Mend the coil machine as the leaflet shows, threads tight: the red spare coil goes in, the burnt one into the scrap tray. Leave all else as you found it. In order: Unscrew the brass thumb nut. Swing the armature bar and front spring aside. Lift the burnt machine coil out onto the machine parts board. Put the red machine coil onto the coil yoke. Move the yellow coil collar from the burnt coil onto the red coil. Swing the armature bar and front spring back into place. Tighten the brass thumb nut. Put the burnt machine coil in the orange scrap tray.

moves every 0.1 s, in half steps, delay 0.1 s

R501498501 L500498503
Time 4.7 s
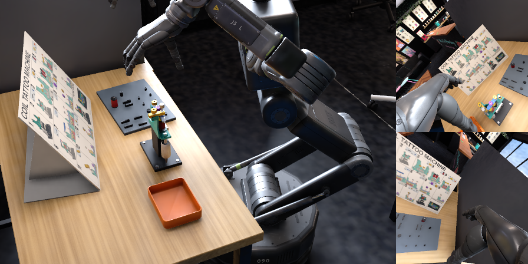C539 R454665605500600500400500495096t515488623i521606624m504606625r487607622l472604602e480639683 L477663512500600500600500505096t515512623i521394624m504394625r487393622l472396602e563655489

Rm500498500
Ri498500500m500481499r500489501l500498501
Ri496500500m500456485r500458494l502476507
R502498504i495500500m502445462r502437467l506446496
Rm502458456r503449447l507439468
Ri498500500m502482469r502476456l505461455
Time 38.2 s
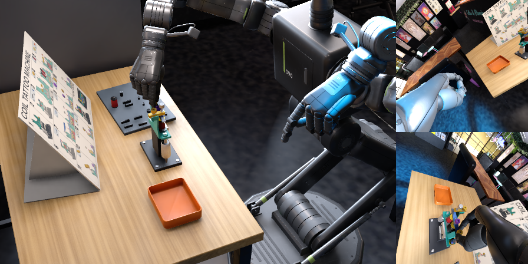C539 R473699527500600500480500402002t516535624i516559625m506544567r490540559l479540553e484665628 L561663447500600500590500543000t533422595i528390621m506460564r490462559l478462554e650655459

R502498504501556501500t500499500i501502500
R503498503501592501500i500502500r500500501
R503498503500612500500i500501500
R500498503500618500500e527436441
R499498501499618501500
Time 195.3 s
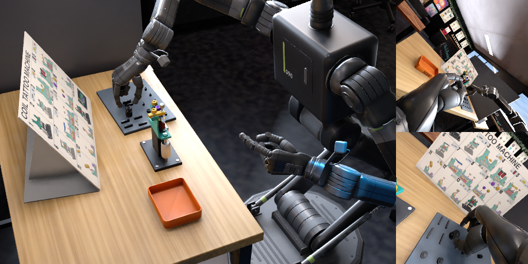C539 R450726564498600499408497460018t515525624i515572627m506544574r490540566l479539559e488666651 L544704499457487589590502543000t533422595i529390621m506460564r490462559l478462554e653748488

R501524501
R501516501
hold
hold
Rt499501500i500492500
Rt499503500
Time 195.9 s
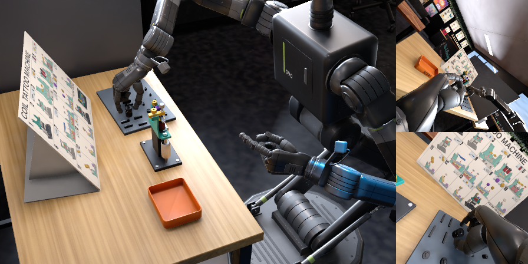C539 R450730563497600499408497460018t515525624i515572627m506544574r490540566l479539559e487667651 L544704499457487590590502543000t533422595i529390621m506460564r490462559l478462554e653748488

hold
Rt500503501
Rt500503501
Rt500504500
Rt501505499i500501500
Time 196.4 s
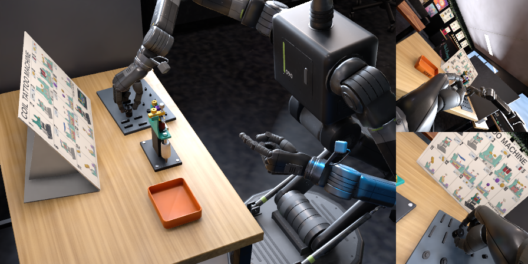C539 R450730563497600499408497460010t515529625i515564627m506544574r490540566l479539559e487667651 L544704499457487589590502543000t533422595i529390621m506460564r490462559l478462554e653748488

hold
Rt500502500
hold
Ri500499500
Rt500501500
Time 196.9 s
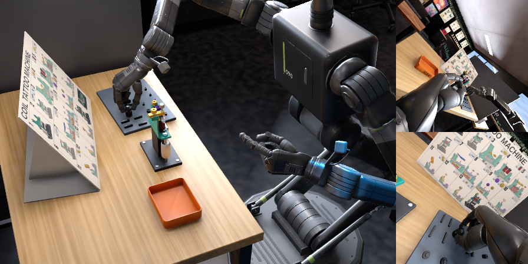C539 R450730563497600499408497460007t515532624i515565627m506544575r490540566l479539559e487667651 L544704499457486589590502543000t533422595i529390621m506460564r490462559l478462554e653748488

Rt500496500i500504500
Rt500490500i499508500
hold
Rt500495500
Ri500502500
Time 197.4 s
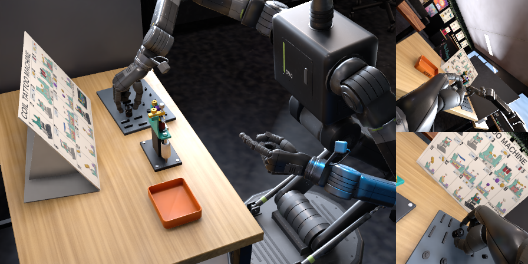C539 R450730563497600499408497460018t515525625i514571627m506544575r490540566l479539559e487667651 L544704499457486589590502543000t533422595i529390621m506460564r490462559l478462554e653748488

hold
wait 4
R500488500
R501472501
R507456507
R522448515
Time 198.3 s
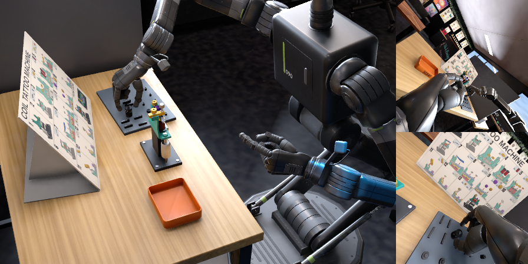C539 R450726564497600499408497460020t515523625i514573627m506544575r490540566l479539559e488666652 L544704499457486589590502543000t533422595i529390621m506460564r490462559l478462554e653748488

R529450516
R528462517
R519480512
R509492505
R501496501
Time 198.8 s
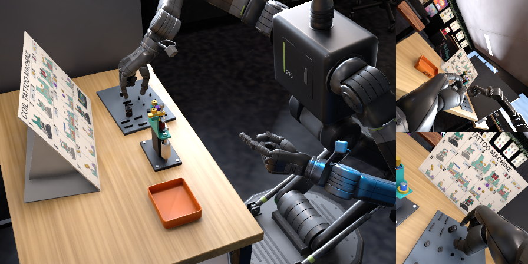C539 R455719567497600499408497460020t515523625i514573627m506544575r490540566l479539559e490663656 L544704499458487590590502543000t533422595i529390621m506460564r490462559l478462554e653748488

hold
hold
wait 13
R490510493t500501500i500499500e497498492
R478520488e492502485
R472530483e488508475
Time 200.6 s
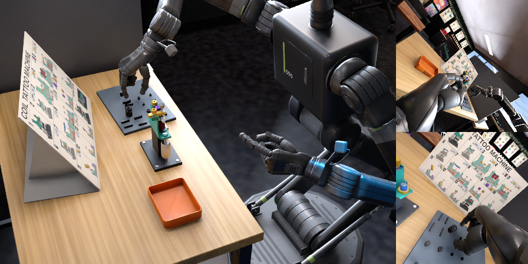C539 R455719566497600499408497460020t515524625i514573627m506544575r490540566l479539559e490663655 L544704499457487590590502543000t533422595i529390621m506460564r490462559l478462554e653748488

R475532486e488512478
R485534492
R493528496
R500528500
R501524501
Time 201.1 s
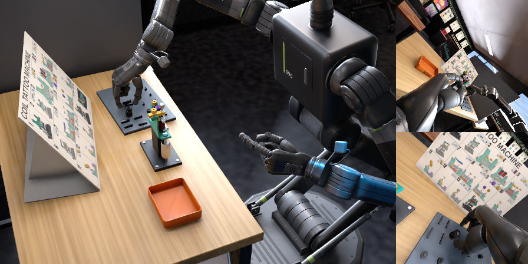C539 R450727564498600499408497460019t515524625i515572627m506544575r490540566l479539559e488666651 L544704499457487589590502543000t533422595i529390621m506460564r490462559l478462554e653748488

R501516501
hold
hold
Rt500503500i500492500
Rt500505500
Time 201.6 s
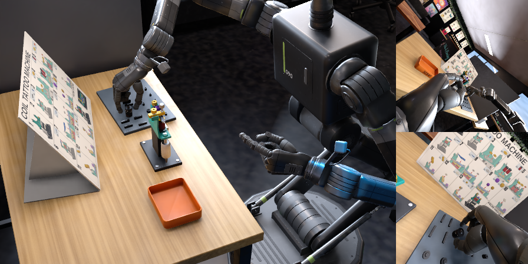C539 R450730563497600499408497460019t515524625i515572627m506544575r490540566l479539559e487668651 L544704499457487590590502543000t533422595i529390621m506460564r490462559l478462554e653748488

Rt500505500
Rt500505500
Rt500505500
Ri500502501
hold
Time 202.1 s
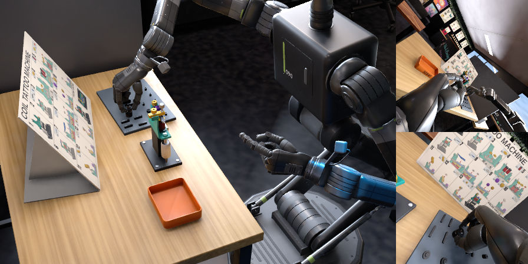C539 R450730563497600499408497460008t515531625i515564627m506544575r490540566l479539559e487667651 L544704499457487589590502543000t533422595i529390621m506460564r490462559l478462554e653748488

hold
Ri500499499
hold
Rt500501499i500499499
Ri500499499
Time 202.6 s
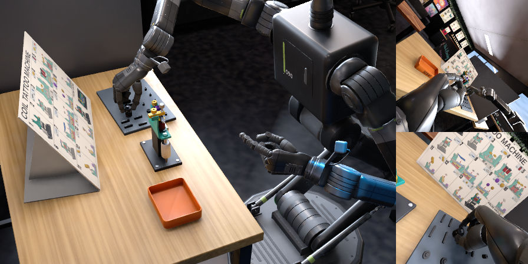C539 R450730563497600499408497460007t515533625i515565627m506544575r490540566l479539559e487667651 L544704499457486589590502543000t533422595i529390621m506460564r490462559l478462554e653748488

Rt500498499i500499498
Rt500491500i500505498
Rt500489500i500507498
Rt500492500i500507500
Rt500498500
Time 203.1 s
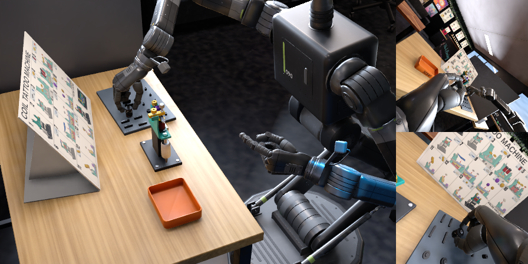C539 R450730563497600499408497460018t515524624i515570625m506544575r490540566l479539559e487667651 L544704499457486589590502543000t533422595i529390621m506460564r490462559l478462554e653748488

Ri500501501
R501490501
R501472501
R507454507
R520446513
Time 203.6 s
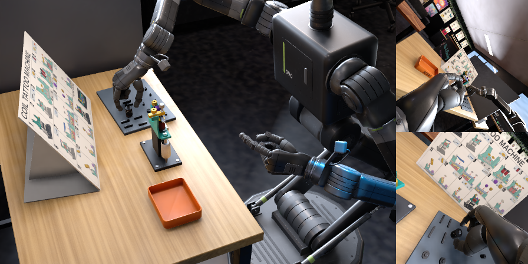C539 R450727564497600499408497460019t515524624i515572626m506544574r490540566l479539559e487667651 L544704499457486589590502543000t533422595i529390621m506460564r490462559l478462554e653748488

R530452517e516474520
R528464517e515478519
R519478512e509488511
hold
hold
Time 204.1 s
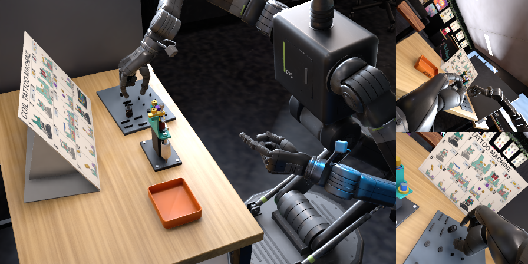C539 R455719567497600499408497460019t515524624i515572626m506544574r490540566l479539559e491662655 L544704499458486590590502543000t533422595i529390621m506460564r490462559l478462554e653748488

hold
hold
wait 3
R490510493t500502500i500497500
R478520488t500506499i500493499m500500498r500501498l500500499
R472530483t500502500i500498500m500500499r500501500l501500500
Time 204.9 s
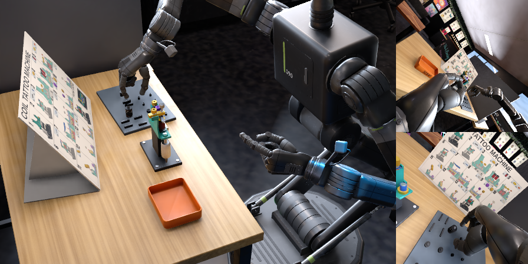C539 R454720566497600499408497460018t515525624i515571626m506544574r490540566l479539559e490663655 L544704499457487590590502543000t533422595i529390621m506460564r490462559l478462554e653748488

R475532486t500499500i500501500m500500501r500500501
R484532491m500500501l500500501
R494530497
R500528500i499501500
R501524501
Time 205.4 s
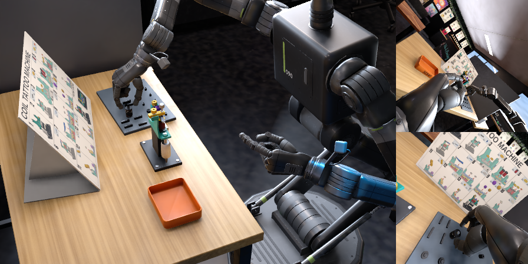C539 R450728563498600499408497460017t515525624i515570626m506544574r490540566l479539560e488666651 L544704499457487589590502543000t533422595i529390621m506460564r490462559l478462554e653748488

R501514501
hold
hold
Rt500502500i500497500
Rt500504500i500495500
Ri500495500
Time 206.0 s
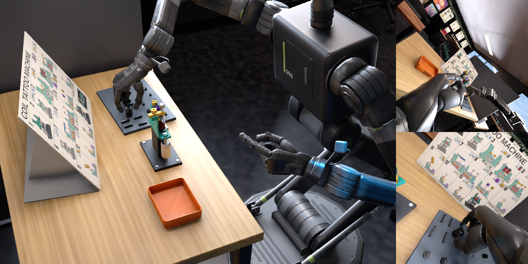C539 R450730563497600499408497460015t515526624i515568626m506544574r490540566l478539560e487668651 L544704499457487590590502543000t533422595i529390621m506460564r490462559l478462554e653748488

Rt500503500i501495500
Rt500503500i501496500
Rt500503500i500497500
Rt500503500
Rt500499500i500498500
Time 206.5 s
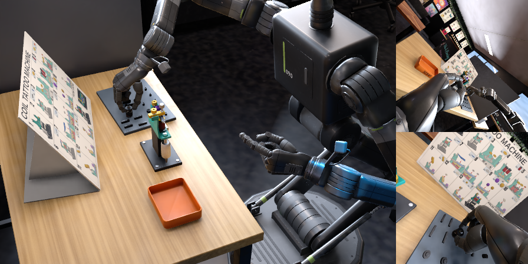C539 R450730564497600499408497460008t515531624i515564626m506544574r490540566l478539560e487668651 L544704499457487589590502543000t533422595i529390621m506460564r490462559l478462554e653748488

Rt500503499i501493498m500500499r500500499l500500499
Rt500507498i501490497m500500497r500500497l501500497
Ri501491497
Rt500508498m500500497r500500497
Rt501508498i501492498m500500497r500500497l501500498
